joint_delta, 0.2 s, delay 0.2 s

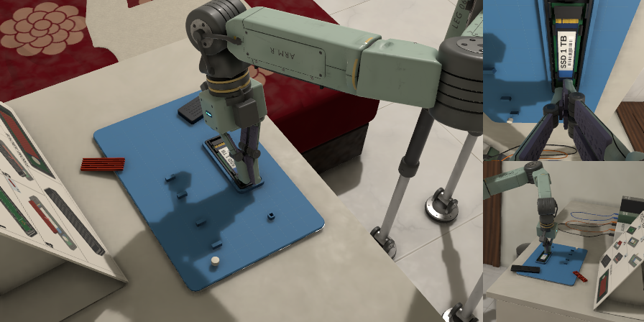R joints -31 111 97 109 80 98 21, 668 -97 796, 4 38 -93, -99 10 0, 0. Torso joints 549. Camera 1119 428 1628, -42 -50 -76, -79 61 3

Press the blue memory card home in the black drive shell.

R516493507494501494492501 T499
